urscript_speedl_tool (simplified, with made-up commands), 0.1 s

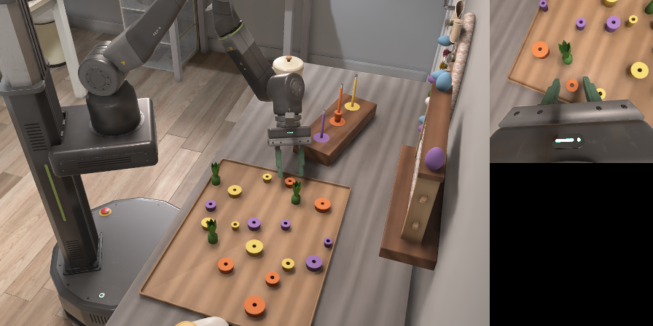R 111 884 1013, 4 82 -57, -100 0 -8, 45. Base. Camera 934, -1 64 77, 100 1 0

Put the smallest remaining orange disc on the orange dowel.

speedl(in_tool([-0.039, 0.000, 0.060, 0.00, 0.00, 0.00]), a=5)
rq_move(151)
set_base([0.000, 0.000, 0.00])
